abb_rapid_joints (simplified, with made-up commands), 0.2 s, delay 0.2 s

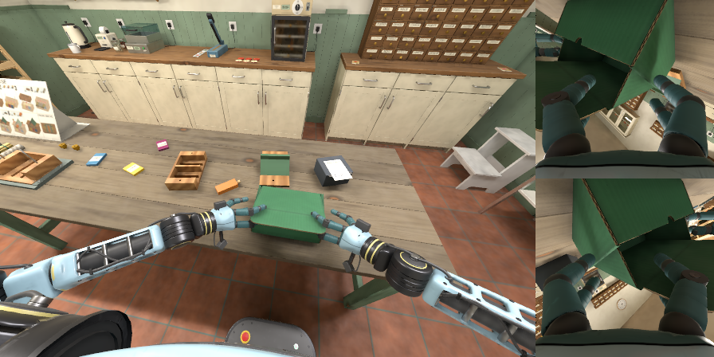R joints 9 73 -50 132 -19 -13 11, 430 -118 114, 68 65 -34, -49 74 46, 76, tips 19 -46 131, 19 46 131, -19 48 131, -19 -46 131. L joints 1 66 -38 130 26 -12 -38, 435 104 114, 64 -69 -35, 53 72 -46, 75, tips 19 46 131, 19 -46 131, -19 -50 131, -19 46 131. Torso joints 697. Base. Camera 131 11 597, 67 10 -73, 14 -99 0
T_ROB_R: MoveAbsJ [9.1,72.9,-49.9,132.1,-18.7,-13.2,10.7], v10, fine, tool0;
T_ROB_R: g_MoveTo 75.8;
T_ROB_R: Set_thumb [18.9,-46.0,131.2];
T_ROB_R: Set_index [18.6,46.0,131.3];
T_ROB_R: Set_middle [-18.6,47.8,130.6];
T_ROB_R: Set_ring [-18.6,-45.7,131.2];
T_ROB_L: MoveAbsJ [1.2,65.6,-38.2,129.9,25.9,-12.4,-38.0], v10, fine, tool0;
T_ROB_L: g_MoveTo 75.0;
T_ROB_L: Set_thumb [18.9,45.5,131.4];
T_ROB_L: Set_index [18.6,-45.7,131.3];
T_ROB_L: Set_middle [-18.6,-49.7,130.7];
T_ROB_L: Set_ring [-18.6,45.9,131.4];
Set_torso [697.4];
Set_base [0.0,0.0,0.0];

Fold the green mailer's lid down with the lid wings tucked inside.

T_ROB_R: MoveAbsJ [8.7,73.0,-49.5,132.0,-19.0,-12.9,11.0], v10, fine, tool0;
T_ROB_R: g_MoveTo 76.3;
T_ROB_R: Set_thumb [18.8,-46.2,131.2];
T_ROB_R: Set_index [18.6,46.5,131.2];
T_ROB_R: Set_middle [-18.6,44.5,131.8];
T_ROB_R: Set_ring [-18.6,-46.1,131.2];
T_ROB_L: MoveAbsJ [1.4,66.1,-38.2,129.9,26.2,-12.1,-37.9], v10, fine, tool0;
T_ROB_L: g_MoveTo 78.8;
T_ROB_L: Set_thumb [19.0,48.5,131.4];
T_ROB_L: Set_index [18.6,-47.7,131.3];
T_ROB_L: Set_middle [-18.6,-47.3,131.0];
T_ROB_L: Set_ring [-18.6,47.9,131.4];
Set_base [0.0,-0.1,0.0];
